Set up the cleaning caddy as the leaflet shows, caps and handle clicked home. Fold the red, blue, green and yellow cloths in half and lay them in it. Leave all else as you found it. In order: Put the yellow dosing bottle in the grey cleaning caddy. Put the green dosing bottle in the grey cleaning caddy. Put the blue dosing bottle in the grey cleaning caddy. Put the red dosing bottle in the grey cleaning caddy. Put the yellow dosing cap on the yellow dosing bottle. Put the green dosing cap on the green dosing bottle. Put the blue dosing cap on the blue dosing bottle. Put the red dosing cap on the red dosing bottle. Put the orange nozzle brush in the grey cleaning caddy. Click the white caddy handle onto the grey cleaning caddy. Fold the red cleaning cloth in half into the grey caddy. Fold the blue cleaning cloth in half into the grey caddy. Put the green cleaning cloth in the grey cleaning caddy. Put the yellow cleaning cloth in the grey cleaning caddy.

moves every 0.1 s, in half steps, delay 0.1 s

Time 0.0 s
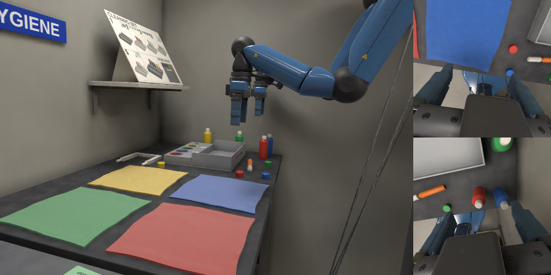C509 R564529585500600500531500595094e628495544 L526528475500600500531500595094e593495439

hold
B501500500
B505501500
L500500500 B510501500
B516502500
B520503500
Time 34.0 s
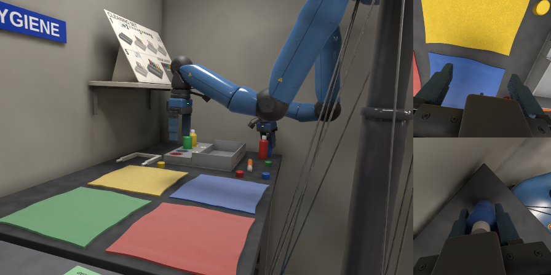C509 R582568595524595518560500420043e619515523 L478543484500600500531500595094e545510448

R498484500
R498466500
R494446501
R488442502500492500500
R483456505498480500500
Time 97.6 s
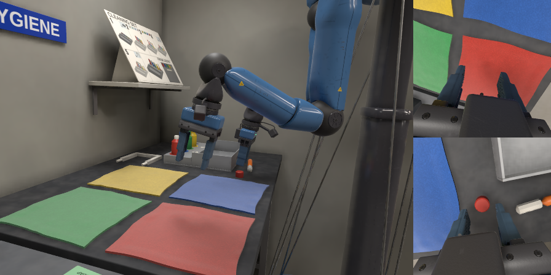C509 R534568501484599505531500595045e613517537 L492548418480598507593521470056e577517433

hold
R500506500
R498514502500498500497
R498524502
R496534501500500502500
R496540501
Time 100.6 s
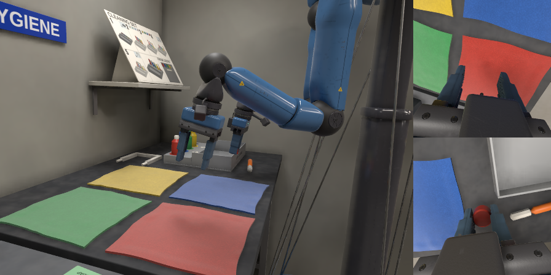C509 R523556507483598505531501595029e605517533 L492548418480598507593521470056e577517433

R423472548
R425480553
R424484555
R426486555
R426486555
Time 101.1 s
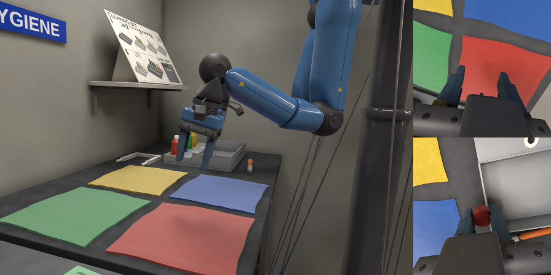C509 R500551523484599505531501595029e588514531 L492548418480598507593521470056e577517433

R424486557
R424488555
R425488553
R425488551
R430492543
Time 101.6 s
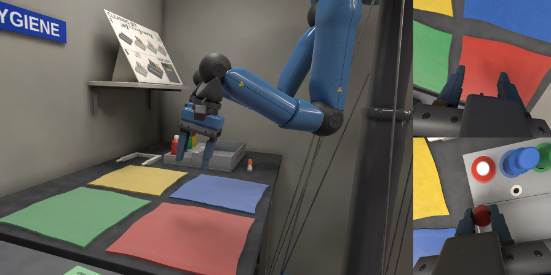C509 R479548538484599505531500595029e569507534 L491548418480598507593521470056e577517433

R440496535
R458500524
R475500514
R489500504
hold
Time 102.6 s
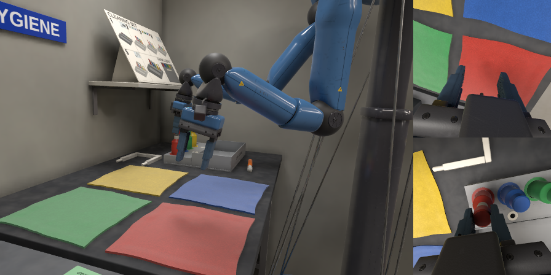C509 R470548542483598505531500595029e559502536 L492548418480598507593521470056e577517433

R496508501
R498512500
R500514500
R502514500
R502512500
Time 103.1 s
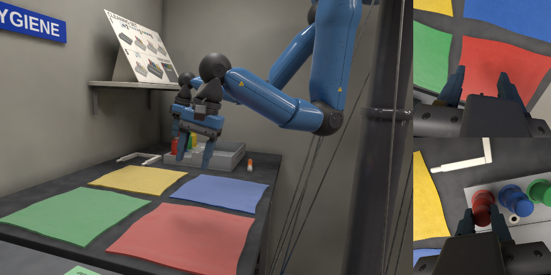C509 R470552542483598505531500595029e559502537 L491548418480598507593521470056e577517433

R500512500
R500510500
R500508500
R502510500
R502514500
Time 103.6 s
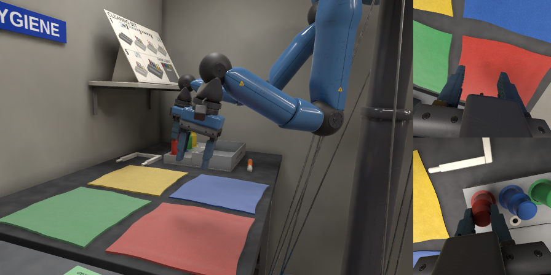C509 R470553542483598505531500595029e559502537 L492548418480598507593521470056e577517433

R502516500
R500516500
hold
hold
R502518500
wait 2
R502516500
R502514500
R502512500
R502508500
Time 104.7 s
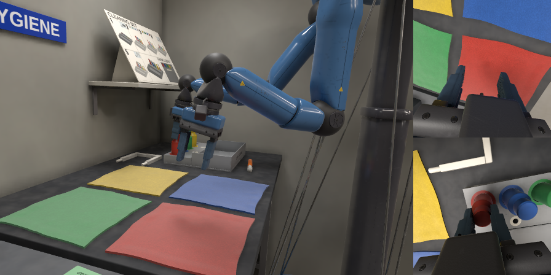C509 R469554542482598505531500595029e559502537 L492548418480598507593521470056e577517433

R502502500
R500498500
R500494500
R500492500
R500492500
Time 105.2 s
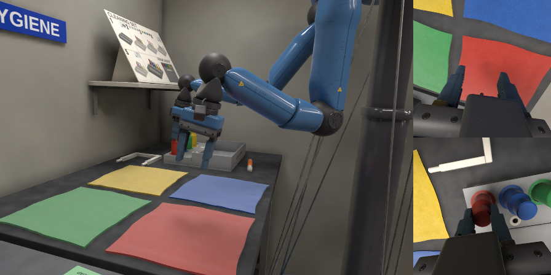C509 R469553542483598505531500595029e559502537 L491548418480598507593521470056e577517433

hold
hold
R500498500
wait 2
R502500500
R502502500
R500504500
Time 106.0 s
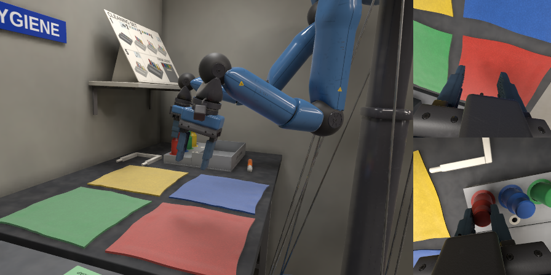C509 R470552542483598505531500595029e559502537 L491548418480598507593521470056e577517433

R500506500
R500506500
hold
R500502500
R502502500
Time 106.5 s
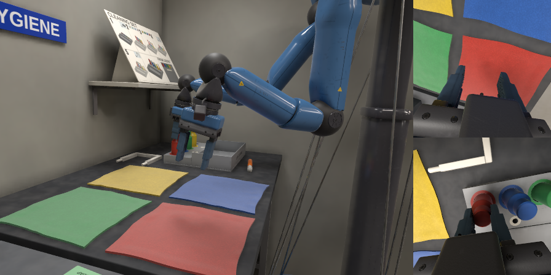C509 R469554542483598505531500595029e559502537 L492548418480598507593521470056e577517433

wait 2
R500502500
hold
R500502500500500498516
hold
R502502500500500500500
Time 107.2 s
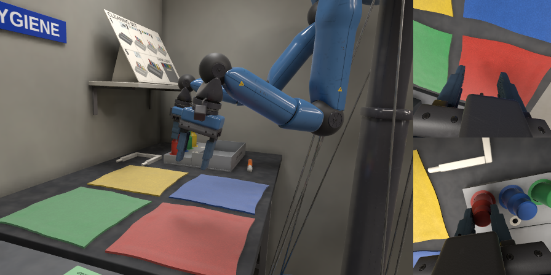C509 R469554542483598505531500595029e559502537 L492548418480598507593521470056e577517433

hold
hold
hold
hold
hold
R502490498
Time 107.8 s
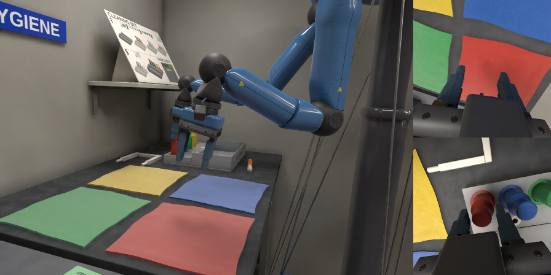C509 R470554542483598505531500595045e559502537 L492548418480598507593521470056e577517433

R509480495
R521470493500502500500
R536466492500506500500
R550480490502516502500
R564500490503526505500
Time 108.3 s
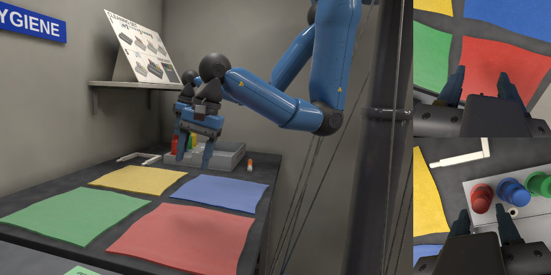C509 R477547540483598507536500593045e566506535 L491548418480598507593521470056e577517433

R571510489503532505500
R573514490503532505500
R570514491503532505500
R566514493503530505500
R559512495504530503500
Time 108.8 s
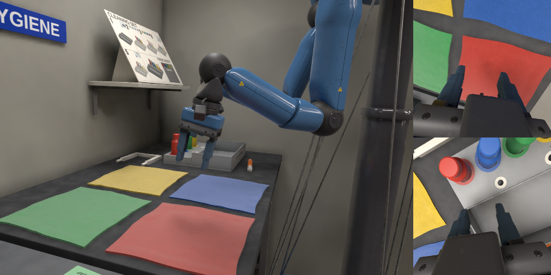C509 R495550538481597515560500580045e585514534 L492548418480598507593521470056e577517433

R554512495502532500500
R551512496502532500500
R551512496504530501500
R551512496504530501500
R551510496504532501500
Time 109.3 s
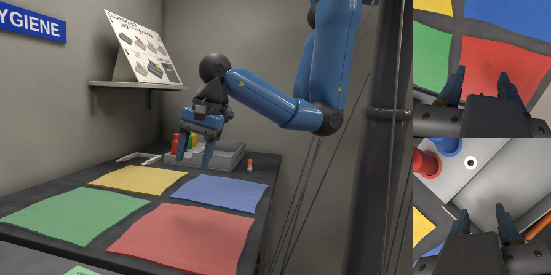C509 R510554537485596523581499559045e597516533 L491548418480598507593521470056e577517433

R551510496504532501500
R553510497504532503500
R553512497504530503500
R551512496502530500500
R552510494502532500500
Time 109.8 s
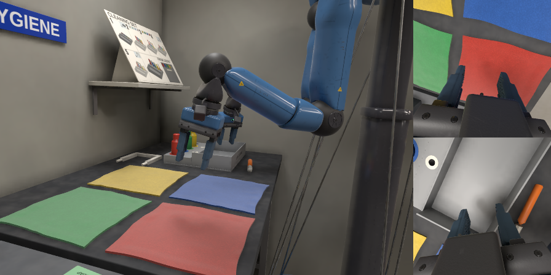C509 R525557536492595530596499529045e607517534 L492548418480598507593521470056e577517433

R554510495504532501500
R552512494504530501500
R550516494504530501500
R550526492508528501500
R548534490514526500500
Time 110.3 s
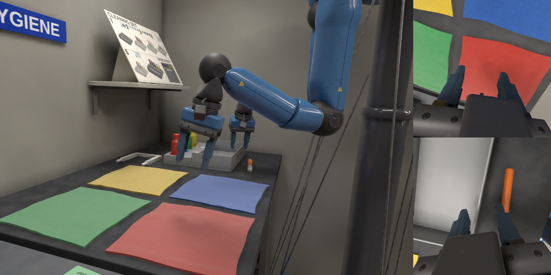C509 R538560535499594535600500502045e616516537 L492548418480598507593521470056e577517433

R542536491516522499500
R536534492514518498500
R524526492511514498500
R513516494506508499500
R507508497
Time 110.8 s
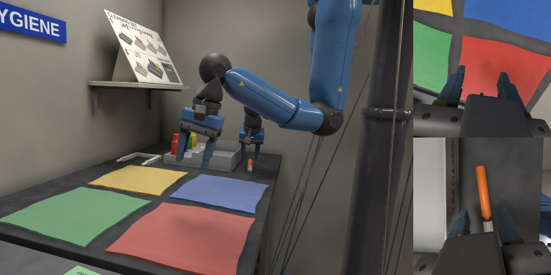C509 R548569532507589546599500485045e616516538 L492548418480598507593521470056e577517433

hold
hold
hold
R500502502500500500497
R500510502
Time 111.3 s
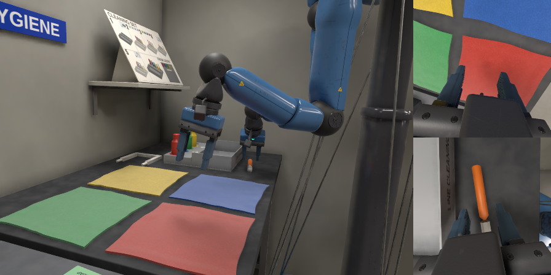C509 R548570532507588546599500484045e617516539 L492548418480598507593521470056e577517433

R499520506
R501526508
R503530509
R503530507
R501522504
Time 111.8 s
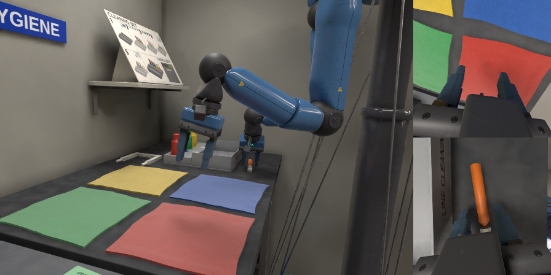C509 R549578534507588546599500484042e617516538 L492548418480598507593521470056e577517433

R500512502
R500504502
hold
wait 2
R500500498500502500460
R500500498500502498460
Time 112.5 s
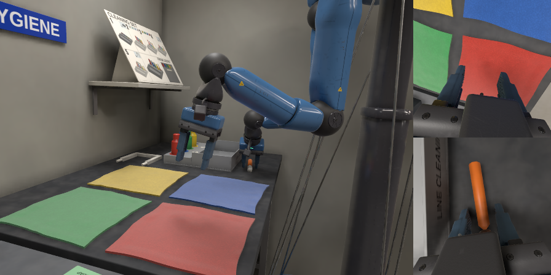C509 R549579535507588546599500484042e617516538 L492548418480598507593521470056e577517433

R500500500500500498460
hold
hold
R500500500500500500472
hold
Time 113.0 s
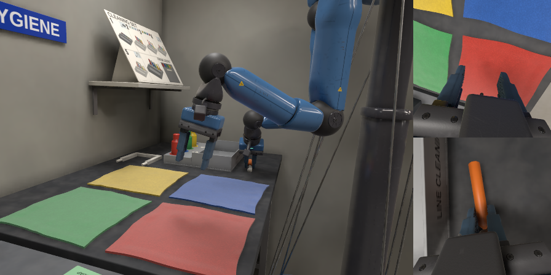C509 R549579534508588546599499484019e617516538 L492548418480598507593521470056e577517433

hold
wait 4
R502490502
R503478507
R502462511498502502500
R502452514498504502500
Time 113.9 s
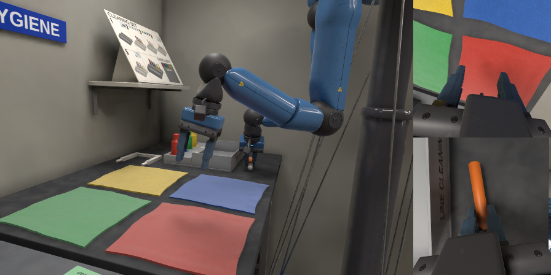C509 R549574536508589545599500483018e618516539 L491548418480598507593521470056e577517433

R501462516491512503500
R501478516485520506500
R499486516483524507500
R497488518483526507500
R497488518481526507500
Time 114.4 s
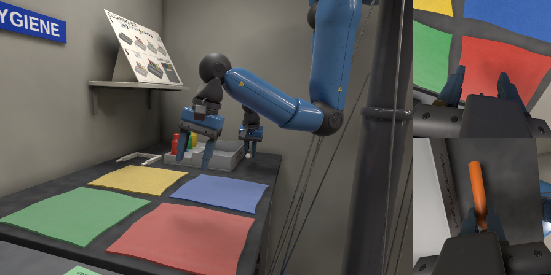C509 R549567541511595529593501463018e621516537 L492548418480598507593521470056e577517433

R497488518481524507500
R497486518482524509500
R497484518484524510500
R497480520484524510500
R498478524484524512500
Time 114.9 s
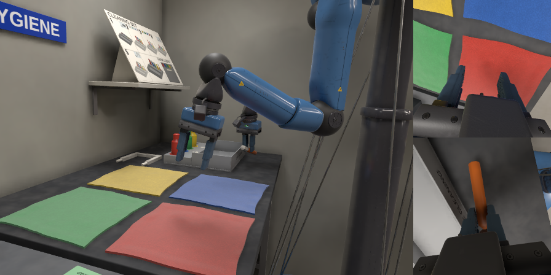C509 R548563545507599512583501444018e623516534 L492548418480598507593521470056e577517433

R498476524486524514500
R496474522486524514500
R494474523486524514500
R496474524486524514500
R498472524486524514500
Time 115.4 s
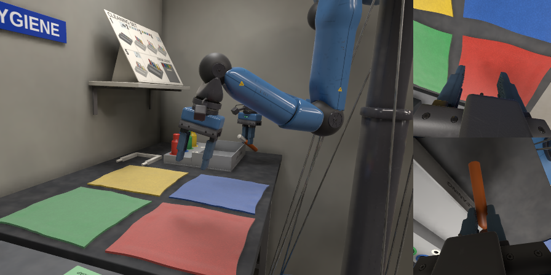C509 R547556552495600497568501427018e624515530 L492548418480598507593521470056e577517433

R498468526487524516500
R499464530489524518500
R501462531489524518500
R501462531489524518500
R501464533489524518500
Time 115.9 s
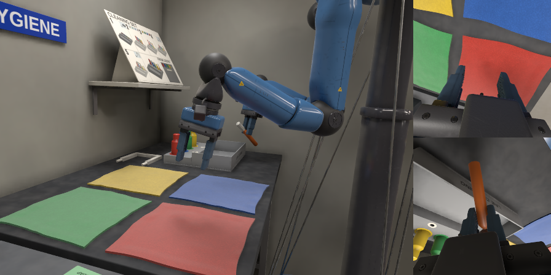C509 R547547560476596488549501413018e624515525 L492548418480598507593521470056e577517433

R493468533491522519500
R480474533493520521500
R460486536494518525500
R441500539494516527500
R434504542496514528500
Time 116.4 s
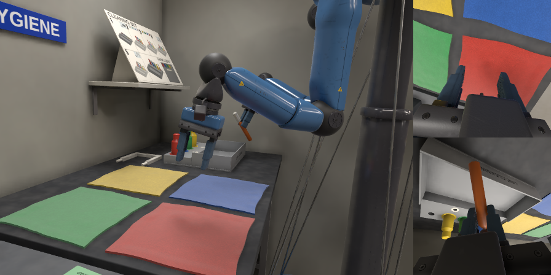C509 R538542570454588486532502405018e619515525 L492548418480598507593521470056e577517433

R436500544496516528500
R440498543496516528500
R444496546496516528500
R450494549496518528500
R453492551496520526500
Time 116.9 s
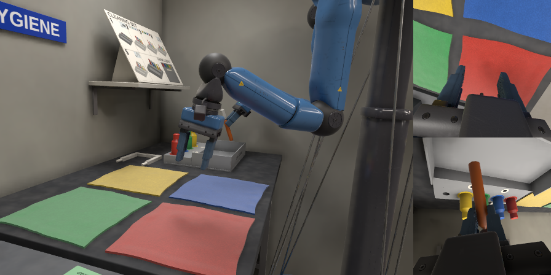C509 R522541582431572491516503401018e614516529 L492548418480598507593521470056e577517433

R457490554494520525500
R459490554494520525500
R451498553496516522500
R437508549499512518500
R428516543501510516500
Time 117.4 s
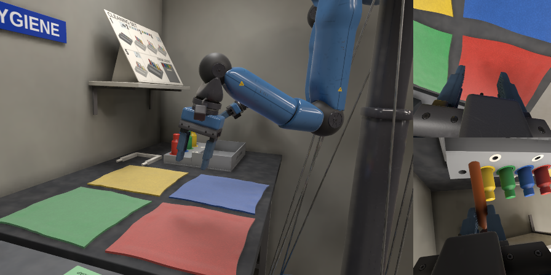C509 R506540598416554501499500400018e608517536 L492548418480598507593521470056e577517433

R425520538502508514500
R430520533500506510500
R441520527501504508500
R459516516
R477512506
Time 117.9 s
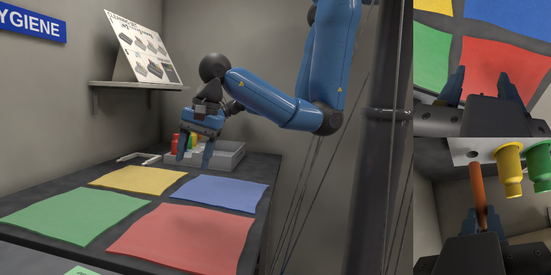C509 R491545605412547505495500400018e599516545 L491548418480598507593521470056e577517433

R490506500
hold
hold
R498500498
R498504498
R498506498
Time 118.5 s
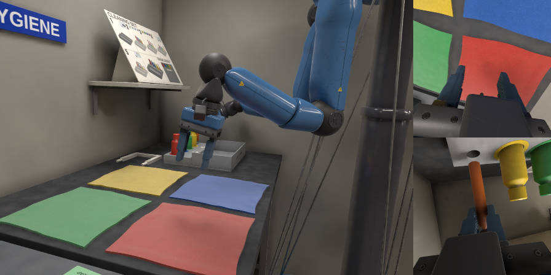C509 R489546605412547505495500400018e598515546 L492548418480598507593521470056e577517433

R498508498
R500510498
R500512500
R500514500
R500514500
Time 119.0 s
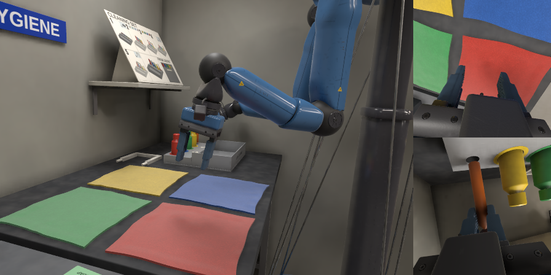C509 R489549605412547504495500400018e597515546 L492548418480598507593521470056e577517433

R500512500
R500510500
R500506500
R502504500
hold
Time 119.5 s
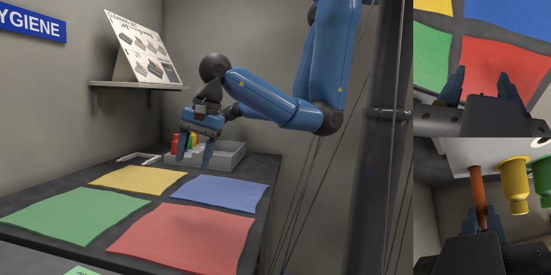C509 R489552605412547504495500400018e597515546 L492548418480598507593521470056e577517433

hold
hold
R500502500
R500504500
R500506500
R500508500
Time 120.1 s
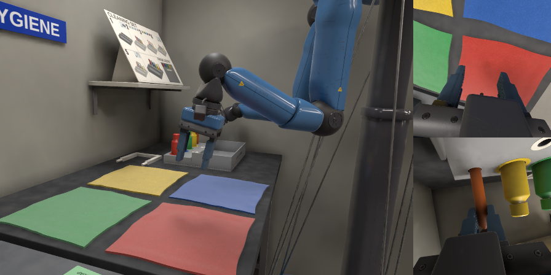C509 R489553605412547505495500400018e597515546 L492548418480598507593521470056e577517433

R500512500
R500514498
R500514498
R500510500
R500506500
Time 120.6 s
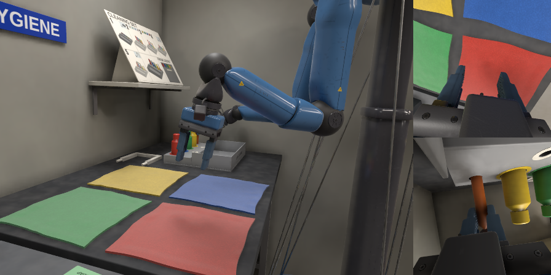C509 R489557605412547504495500400018e597515547 L492548418480598507593521470056e577517433

R500504500
hold
hold
R502500500500500500517
hold
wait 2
